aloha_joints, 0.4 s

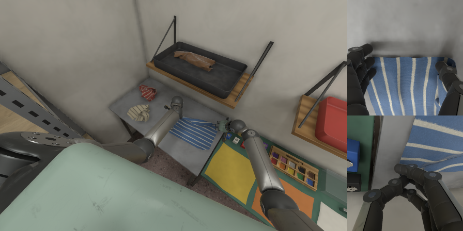R joints 25 10 -25 66 -32 -48 -45, 665 -96 40, 45 24 -86, -22 96 16, 0, tips 0 -3 143, 23 -7 142, 0 9 149, -23 -9 142. L joints 23 -2 -9 63 26 -85 146, 593 217 19, 2 6 -100, 95 -30 0, 105, tips 0 63 145, 23 -60 147, 0 -60 146, -23 -59 146. Torso joints 838. Base. Head 23 54. Camera 122 28 814, 53 23 -82, 39 -92 0
[0.406, -0.034, -0.149, 1.098, 0.446, -1.486, 2.544, 0.83, 0.000, 0.063, 0.145, 0.023, -0.060, 0.147, 0.000, -0.060, 0.146, -0.023, -0.059, 0.146, 0.436, 0.183, -0.439, 1.149, -0.559, -0.833, -0.779, 0.00, 0.000, -0.003, 0.143, 0.023, -0.007, 0.142, 0.000, 0.009, 0.149, -0.023, -0.009, 0.142, 0.838, 0.000, 0.000, 0.000, 0.397, 0.950]

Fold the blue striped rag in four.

[0.387, -0.028, -0.152, 1.128, 0.453, -1.494, 2.538, 0.83, 0.000, 0.062, 0.145, 0.023, -0.060, 0.147, 0.000, -0.060, 0.146, -0.023, -0.059, 0.147, 0.436, 0.183, -0.439, 1.149, -0.559, -0.834, -0.779, 0.00, 0.000, 0.013, 0.134, 0.023, -0.007, 0.141, 0.000, -0.009, 0.140, -0.023, -0.009, 0.141, 0.838, 0.000, 0.000, 0.000, 0.395, 0.948]
